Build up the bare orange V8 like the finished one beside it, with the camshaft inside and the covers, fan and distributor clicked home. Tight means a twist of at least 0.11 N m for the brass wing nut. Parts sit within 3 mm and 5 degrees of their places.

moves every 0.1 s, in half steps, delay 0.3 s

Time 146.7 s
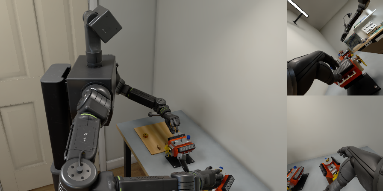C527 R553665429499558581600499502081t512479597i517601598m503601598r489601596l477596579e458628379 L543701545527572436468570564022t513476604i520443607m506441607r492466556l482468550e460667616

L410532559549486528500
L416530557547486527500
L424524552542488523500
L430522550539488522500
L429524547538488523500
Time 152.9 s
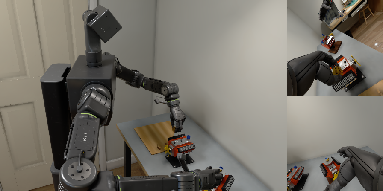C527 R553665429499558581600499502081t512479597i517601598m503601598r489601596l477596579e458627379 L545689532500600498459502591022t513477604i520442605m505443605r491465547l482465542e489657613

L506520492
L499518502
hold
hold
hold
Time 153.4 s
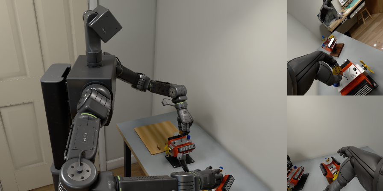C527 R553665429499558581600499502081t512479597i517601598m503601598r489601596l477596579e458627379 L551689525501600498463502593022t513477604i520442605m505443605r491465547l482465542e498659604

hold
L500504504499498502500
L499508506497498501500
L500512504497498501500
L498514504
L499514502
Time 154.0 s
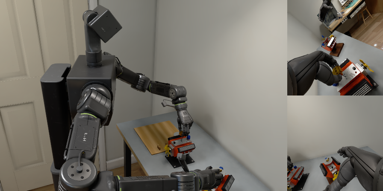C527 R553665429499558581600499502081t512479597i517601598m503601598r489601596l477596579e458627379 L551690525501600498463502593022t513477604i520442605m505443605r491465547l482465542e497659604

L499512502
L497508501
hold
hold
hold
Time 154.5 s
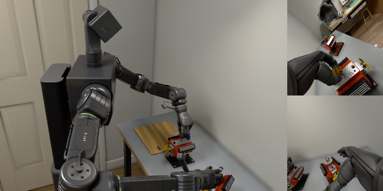C527 R553665429499558581600499502081t512479597i517601598m503601598r489601596l477596579e458627379 L552693525500600497462503593022t513477604i520442605m505443605r491465547l482465542e496660604

L497512501t502483495i499508498m500509497r500499500l500500501
L497524501499500497500t502479493i499510497m500510496
L497534501m500511496
L497540503t502478493m499510497
L499538502
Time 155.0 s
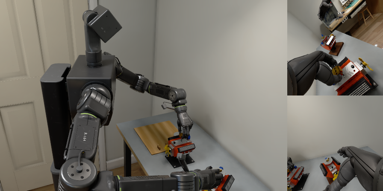C527 R553665429499558581600499502081t512479597i517601598m503601598r489601596l477596579e458627379 L552694525501600497462503592021t513477604i519443605m506443605r491465547l481465543e496660604

L499522502
L497512501
L497504501
hold
hold
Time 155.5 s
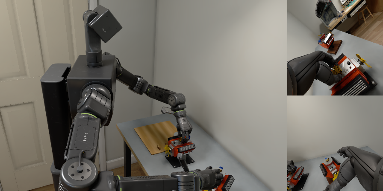C527 R553665429499558581600499502081t512479597i517601598m503601598r489601596l477596579e458627379 L551701525501600497462504592021t513477604i520443605m505444605r491464547l481465543e494663604

Lt502484495i499507498m500508497
Lt500494499i500502500m500503499
Lt500501500i500499500m500499500
hold
Lt500501500i500499500m500499500
L497500501t500502500i500499500m500499500
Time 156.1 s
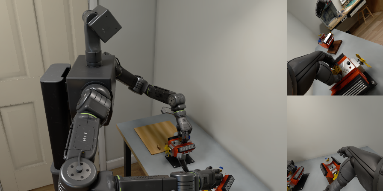C527 R553665429499558581600499502081t512479597i517601598m503601598r489601596l477596579e458627379 L551701525501600497462503592022t512477604i519442605m505443605r491464547l481465543e494663604

L497486501501500498500t500506500i500495500m500495500
L500468504i500497500m500497500r500500501l500500501
L509446515500492500500t500509500i500492500m500493500l500500502
L520440529500480500500t500512500i500488500m500489500r500502505l501502504
L533444550500466500500t500515500i500483500m500484500r500501503l501501503
L542456569500456500500t500514500i500486500m500486500l501502503
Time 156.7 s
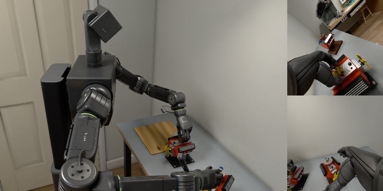C527 R553665429499558581600499502081t512479597i517601598m503601598r489601596l477596579e458627379 L552698526502600497462503592032t512483604i520438605m505438605r491464548l481465544e495662604

L538478582499450502500i500493500r500501503l501501502
L527500591501448503500l500501502
L511528597502444501500r500501503
L499552600502442501500l500500501e441496544
L489570603502438501500r500500502l500500501e432502540
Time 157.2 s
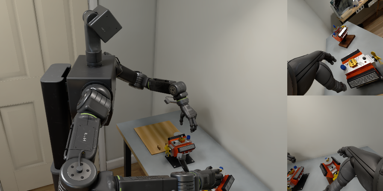C527 R553665429499558581600499502081t512479597i517601598m503601598r489601596l477596579e458627379 L559689538502600498437503578068t512501604i520420605m505420605r491466553l482467548e494658609

L482578604502436501500
L479582602502436501500
L478584598502438501500
L482580580502450501500
L486570557502464501500
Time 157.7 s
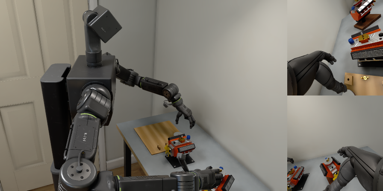C527 R553665429499558581600499502081t512479597i517601598m503601598r489601596l477596579e458628379 L559701560501600499409501541069t512502604i520420605m505420605r492467556l482467550e481657618

L490560533502480501500
L493546515
L496530505
hold
hold
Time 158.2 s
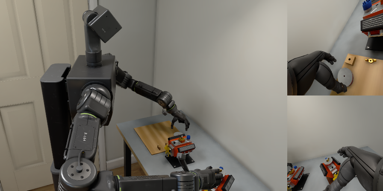C527 R553665429499558581600499502081t512479597i517601598m503601598r489601596l477596579e458628379 L556717574500600500401500512069t512502604i520420605m505420605r492467556l482467550e471661619

hold
hold
L499514502500498500500
L501530503
L500542504
L499542502t500498500
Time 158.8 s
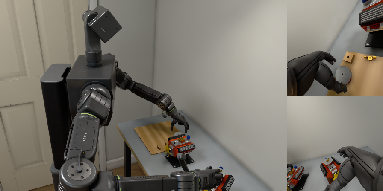C527 R553665429499558581600499502081t512479597i517601598m503601598r489601596l477596579e458628379 L556720575500600500401500512069t512502604i520420605m505420605r492467556l482467550e470662618

L497532501t500499500i500501500m500501500
Lt500497500i500502500m500503500
L497506501t500495501m500502500r500500499
Lt500490501i500504501m500504500r500500498l501500498
Lt500498500i500503500r500499500l501500500
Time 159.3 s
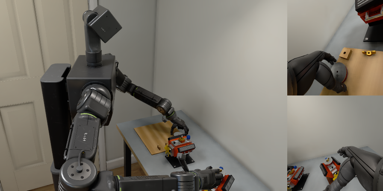C527 R553665429499558581600499502081t512479597i517601598m503601598r489601596l477596579e458628379 L556728575500600500401500511068t512500604i520420605m505420605r492467556l482467550e470665615

Lt500497500i500501500m500502500
Lt500502500m500502500r500500501
L499500502503500499500t500498500i500503500m500504500
hold
Lm500504500
L498500499t500502500i500504500m500500499
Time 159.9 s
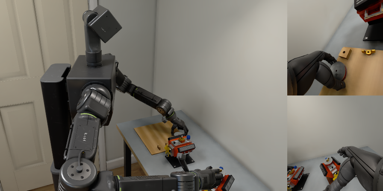C527 R553665429499558581600499502081t512479597i517601598m503601598r489601596l477596579e458628379 L556728575500600500401500511058t512494605i520424606m505425605r492466555l482467550e470666615

Lt500497500i500501500m500502500
Lt501491500i500502500m500504500r500500498l500500498
L497496501t501487499i500503500m500506499
L497482501r500500497
L497466501t500488499i500506500m500508499l501500498
L499454502r500500498
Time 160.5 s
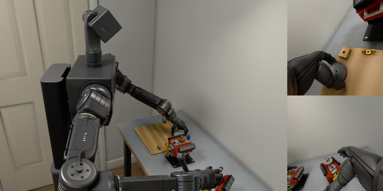C527 R553665429499558581600499502081t512479597i517601598m503601598r489601596l477596579e458628379 L556729575500600501401500511053t513493605i520428606m505428605r492466555l482467549e470666615

L499452502r500500498l501500498
L499466502r500500498l500500498
L498482499
Lr500500498l500500498
L497498501
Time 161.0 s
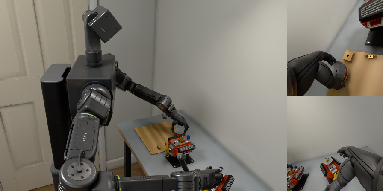C527 R553665429499558581600499502081t512479597i517601598m503601598r489601596l477596579e458628379 L556721575501600501401500511052t513492605i520428606m505428605r492467551l483467546e470664617

hold
Lr500499498l500499499
hold
L498492499
L498478495
L497462481500506500500
L494446460500514500500
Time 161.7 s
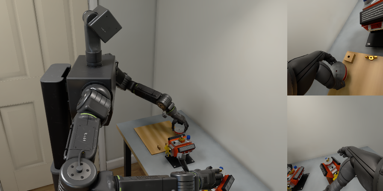C527 R553665429499558581600499502081t512479597i517601598m503601598r489601596l477596579e458628379 L556720575500600501401500511052t513492605i520428606m505428605r492466548l482467544e470663618

L494436440500522500500r499499499l500499500
L492430429498526499500
L491428422498528499500
L490428419498528499500
L490432414500528500500
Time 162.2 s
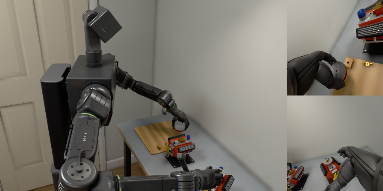C527 R553665429499558581600499502081t512479597i517601598m503601598r489601596l477596579e458628379 L555711569501600502402500518052t513493605i520428606m505428605r492466548l482466543e472661618

L489436412500528500500e553502473
L491442408500528500500
L490448406497528501500e564496465
L490454404497528501500e569484467
L489460407497526501500e574470472
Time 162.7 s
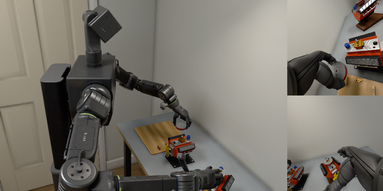C527 R553665429499558581600499502081t512479597i517601598m503601598r489601596l477596579e458628379 L554696551501600501407501538052t513493605i520428606m505428605r491465547l482465543e481661614

L490474419498522499500e566466475
L490492439500516500500e547478479
L493510462500510500500e525492483
L495522482
L498522495498502499500
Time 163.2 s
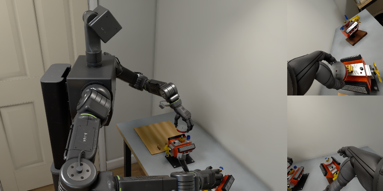C527 R553665429499558581600499502081t512479597i517601598m503601598r489601596l477596579e458628379 L552687532501600500416501554052t513493605i520428606m505428605r491465547l482465543e496658608

L497514501
hold
hold
hold
L500504504499500502500
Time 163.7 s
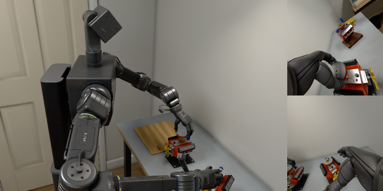C527 R553665429499558581600499502081t512479597i517601598m503601598r489601596l477596579e458628379 L551690525501600500420501559052t513493605i520428606m505428605r491465547l482465543e498658605

L500508504498500504500
L500512504
L498512504
L498512504
L498514504
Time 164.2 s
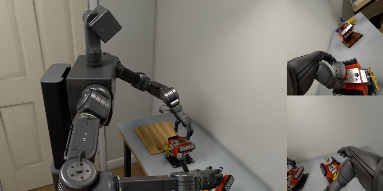C527 R553665429499558581600499502081t512479597i517601598m503601598r489601596l477596579e458628379 L552691525500600500420500559052t513493605i520428606m505428605r491465547l482465543e498658605

L498514504
hold
L499506502
hold
hold
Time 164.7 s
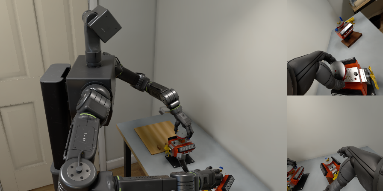C527 R553665429499558581600499502081t512479597i517601598m503601598r489601596l477596579e458627379 L552694525500600500420500559052t512493605i520429606m505429605r491465547l482465543e497658605

L497506501499500502500t502485499i498506500m500508499r500499500
L499512502500500504500t502477497i498509499m500512497
L500518500499500506500i498510499
L500518500499500506500t501476496i499511499m500513497
L500524500501500507500t501475496
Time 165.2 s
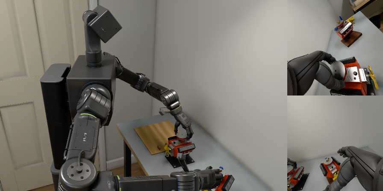C527 R553665429499558581600499502081t512479597i517601598m503601598r489601596l477596579e458628379 L552695525499600499420500559052t513493605i520429606m505429605r491465547l482465543e497659605

L499528502501500507500
L503512499500500504500t501481498i500503500m500502501
L504500500t500488499i500499500m500496502l500500499
Lt499492500i500497501m500495502
Lt499495500i500496500m500495501
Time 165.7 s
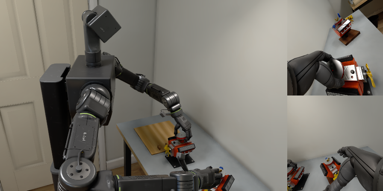C527 R552665429499558581600499502081t512479597i517601598m503601598r489601596l477596579e458627379 L551698525494600500420495559038t514489604i519436605m505440603r491464547l482465543e497660604

Lt499496500m500496501l500500501
Lt499497500m500497501r500500501l501500502
Lt499499500i501499500m500496500r500502510l501502508
Lt499498500m500497500r500502511l501502507
Lt499496500r500501508
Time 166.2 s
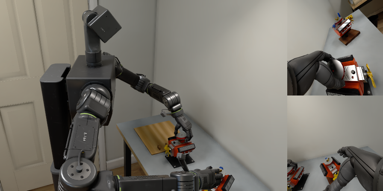C527 R553665429499558581600499502081t512479597i517601598m503601598r489601596l477596579e458627379 L552698525493600500420495559047t513492605i519431605m505434605r491464547l481465543e498660604

Lr500500501
L497504501505500504500t500495500
L497508501509500510500t500494500
L498514499513500515500t500494500
L498518499515500515500t500494500r500500499e530484481
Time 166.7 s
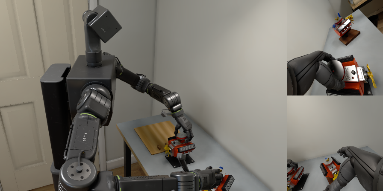C527 R553665429499558581600499502081t512479597i517601598m503601598r489601596l477596579e458628379 L552698525493600500420494559050t512493604i520431605m505431605r491466557l482467550e498660604

L497520501517500516500e538474484
L499520502517500516500e540470485
L498522504515500515500t501493500e533476486
L498520504511500514500t501492500m500500502e523480488
L496514505t501491500e516482494
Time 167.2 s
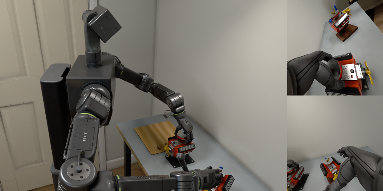C527 R552665429499558581600499502081t512479597i517601598m503601598r489601596l477596579e458627379 L552700525484598510421481558049t512493604i520431605m505431604r492466555l482467550e503657601

L496510505t501490500m500497504e512486499
L496510505t501489500m500497504
L496510505502500505500t501489500m500496504
Lt501489500
Lt501489500m501496504
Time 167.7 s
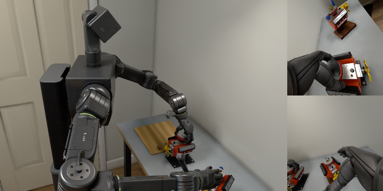C527 R552665429499558581600499502081t512479597i517601598m503601598r489601596l477596579e458627379 L552700525479597515422474557049t512493604i520431605m505433603r492466555l482467550e508651599

Lt501489500m501495504
L498514504t500489500
L498520504503500497500t500488500e504492500
L498526504507498490500e504490502
L498532504508498482500m501494503e499498502
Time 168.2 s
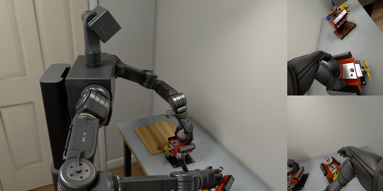C527 R552665429499558581600499502081t512479597i517601598m503601598r489601596l477596579e458628379 L551699525479597515422474557048t513492604i520431605m505432605r492466555l482467550e509651600

L498536504509498480500t500487499m500493504e494510499
L500536504507498484500m500492504
L500532504507498490500m499490504
L502524505m499489504
L502518505505500502500m499487504
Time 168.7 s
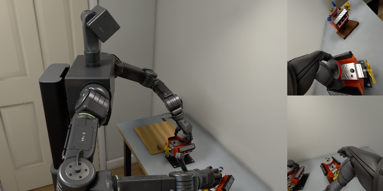C527 R552664429499558581600499502081t512479597i517601598m503601598r489601596l477596579e458627379 L552700525493598518419484556046t512491604i520431605m506435604r492466555l482467550e509649601

L504516506m498487504
Lt502490500m498486504r500500501
Lm497485503
Lt501491500m498485503
Lm499485503
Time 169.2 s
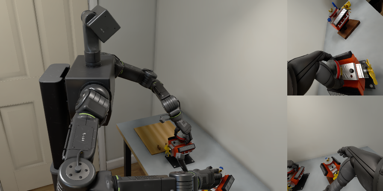C527 R552665429499558581600499502081t512479597i517601598m503601598r489601596l477596579e458627379 L551700525498598519418487556044t512489604i520431605m506435605r492466555l482467550e508650601

hold
Lt499492500m500486502r500500499
Lt499492500
Lt498493500
Lm501491503
Lm501504500
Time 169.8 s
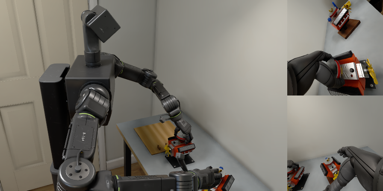C527 R552664429499558581600499502081t512479597i517601598m503601598r489601596l477596579e458627379 L552700525499598520418488556046t514489605i520431605m504430605r492466556l482467550e508650601

Lm502506499
Lm502508498
Lt498492499m501507498
Lm500507498
L501516503504500500500m500506499r500500501
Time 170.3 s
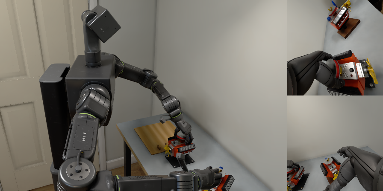C527 R552665429499558581600499502081t512479597i517601598m503601598r489601596l477596579e458627379 L552701526498598520418486555051t513491605i520431605m505424607r492466555l482467550e508650601

L500520504507500494500t498491500m500506499
L498524504512500488500i500499500m499506499
L498530504517500486500i500498500m499507499
L497534503518498484500r499500500
L502500501499500502500t502490500i500496500m498508500
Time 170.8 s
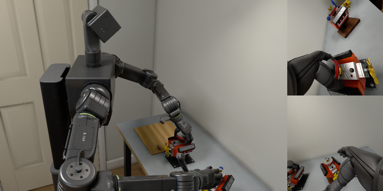C527 R552665429499558581600499502081t512479597i517601598m503601598r489601596l477596579e458627379 L552701526500598522418487555048t512491604i520432605m506428605r492466555l482467550e508650600

Lt503491500
Li501495500m498508500
L503502503t502491500i501495500m498509499
hold
Lt501492500i502493500m498508499
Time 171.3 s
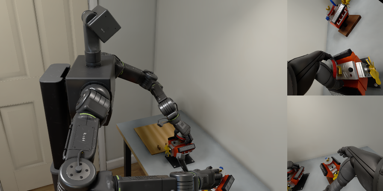C527 R552665429499558581600499502081t512479597i517601598m503601598r489601596l477596579e458627379 L552702525506596526417491555047t511491604i519433605m506428605r491466556l482467550e508652600

Lt500494500i502491500m498507499
L503500503t500493500m498508499
Lt499498501i502486500m498504500
L504498502t499495500i502489500m498507499
L504496502t499501501i503482499m498501500
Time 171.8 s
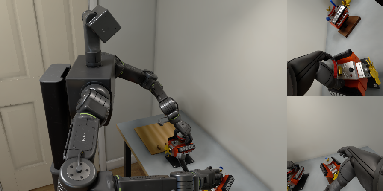C527 R552665429499558581600499502081t512479597i517601598m503601598r489601596l477596579e458627379 L552702525505597525417490555048t514491604i519433605m506428605r491466556l482467550e508651600

L504496502t499497500i503485499m499505499
L502496501t498503501i503479498m499499500
L502494501t498500500i503481497m499501499e509486500
L500492500t498506500i503475495m499493500e513480501
L501490498m501494500e514476502
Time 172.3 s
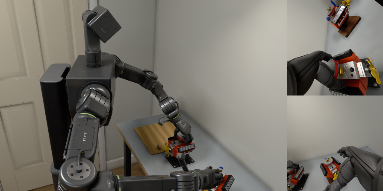C527 R552665429499558581600499502081t512479597i517601598m503601598r489601596l477596579e458627379 L552701526505597525417490555053t513494605i520430606m505427606r491466556l482467550e508651600

L501484498500500500500t500510499i503474492m501490500e513476501
L502476496t501506499i502480493e513474501
L499472497493502501500e506474511
L498468499481502504500i500499500
L496466505473504507500i498512505
